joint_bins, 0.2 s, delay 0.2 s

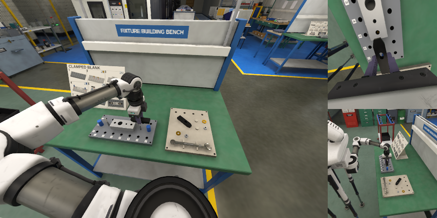R joints -89 107 86 119 -107 -85 -120, 613 191 101, 0 0 -100, 100 0 0, 28. Torso joints 634. Base. Head 8 44. Camera 251 11 549, 71 10 -70, 14 -99 0

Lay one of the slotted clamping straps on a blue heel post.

128 127 130 129 130 129 127 0 128 128 128 128 128 128
